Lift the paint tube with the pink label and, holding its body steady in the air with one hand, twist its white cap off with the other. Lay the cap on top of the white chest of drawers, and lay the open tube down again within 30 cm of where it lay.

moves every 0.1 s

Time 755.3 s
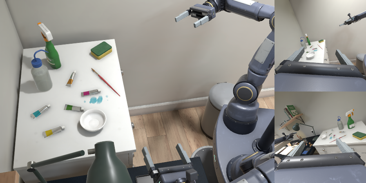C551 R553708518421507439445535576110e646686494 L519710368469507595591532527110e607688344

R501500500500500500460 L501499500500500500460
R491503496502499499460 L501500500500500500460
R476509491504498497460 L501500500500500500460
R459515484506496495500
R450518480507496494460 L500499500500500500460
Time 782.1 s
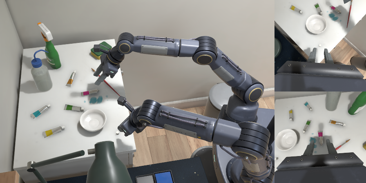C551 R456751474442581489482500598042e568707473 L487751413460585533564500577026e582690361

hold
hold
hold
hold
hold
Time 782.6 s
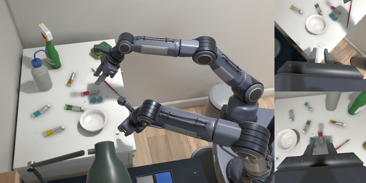C551 R456752474442581489482500598042e568707473 L487751413460585534564500577026e582690361

done
